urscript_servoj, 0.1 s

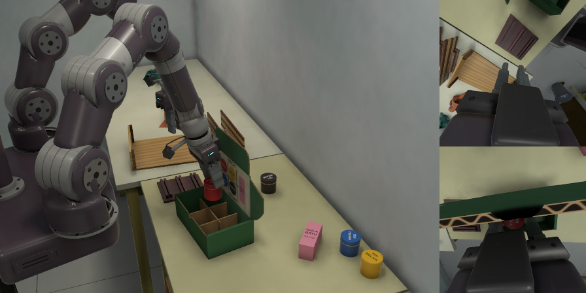R joints -29 33 19 103 -35 14 65, 445 -11 151, 25 -3 -97, -4 -100 2, 48. L joints 5 23 24 95 1 38 -85, 452 224 210, -1 -1 -100, -98 -19 1, 21. Torso joints 779. Base. Camera -67 -955 821, 44 77 -47, 86 -51 -4
servoj([-0.5089, 0.5840, 0.3402, 1.8023, -0.6093, 0.2519, 1.1260]) # right
rq_move(125) # right
servoj([0.0913, 0.4037, 0.4256, 1.6630, 0.0101, 0.6575, -1.4801]) # left
rq_move(199) # left
set_torso([0.779])
set_base([0.000, 0.000, 0.0000])

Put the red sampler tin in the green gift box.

servoj([-0.5927, 0.6151, 0.4180, 1.6631, -0.7382, 0.2808, 1.3541]) # right
rq_move(133) # right
servoj([0.0909, 0.4029, 0.4258, 1.6638, 0.0111, 0.6571, -1.4804]) # left
set_base([0.000, 0.000, 0.0001])
